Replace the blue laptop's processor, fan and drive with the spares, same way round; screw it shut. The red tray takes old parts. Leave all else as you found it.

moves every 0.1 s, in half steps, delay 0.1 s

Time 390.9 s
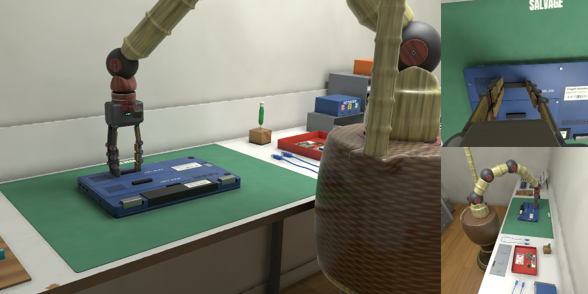C516 R438599546500600500580500559054e516464525

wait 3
R504498499
hold
hold
R504498499500500500510
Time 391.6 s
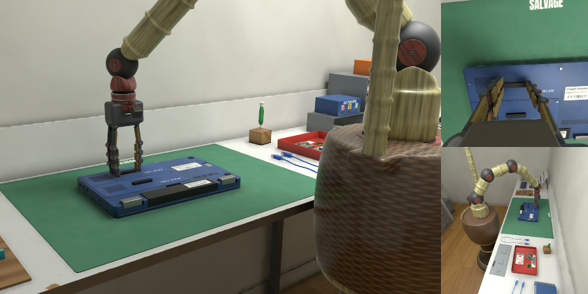C516 R438599546500600500580500559054e516463525

R504498499500500500509
hold
hold
R504498499
hold
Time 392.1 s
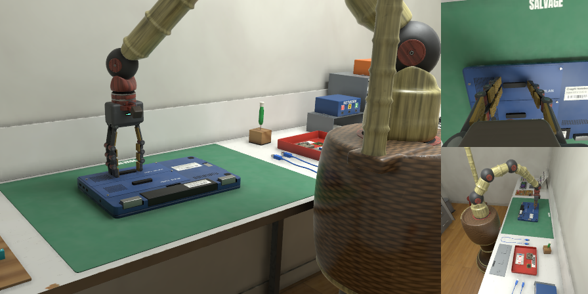C516 R438599546500600500580500559063e517463525

hold
hold
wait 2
R502480500500500500479
R505462503
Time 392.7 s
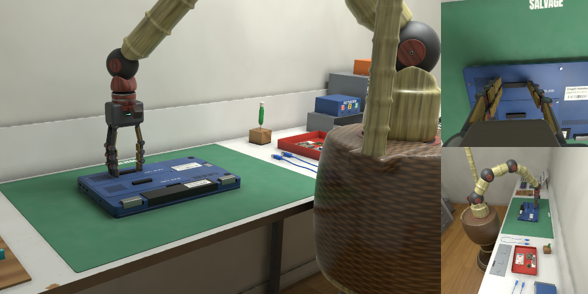C516 R438599546500600500580500559063e517463525

R517436519
R535426537500502500500
R553426562500506500500
R570442578500508498500
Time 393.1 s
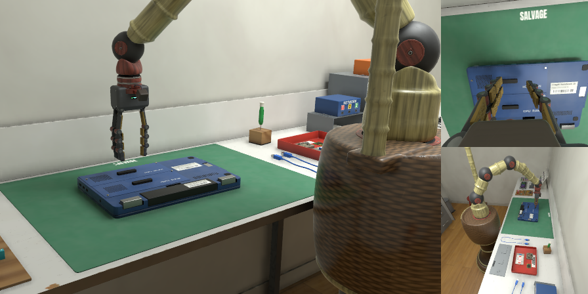C516 R442587551499600500581500559055e522455526

R580458590500508498500
R584468596500508498500
R589474599502508500500
R591476600502508500500
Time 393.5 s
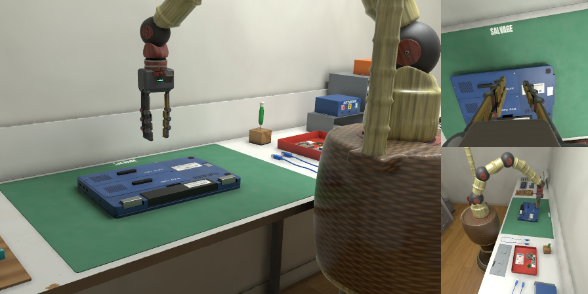C516 R458579571500600500584500554042e533446534

R592476604500510500500
R592478606500510498500
R592480606501510498500
R592480606501508498500
